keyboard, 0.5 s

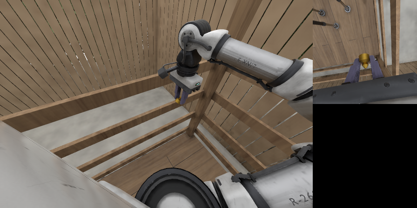R 98 292 320, 0 100 1, -52 -1 85, 25. Base. Camera 1355, 0 71 70, 100 0 0

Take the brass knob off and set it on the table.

> r35 x25
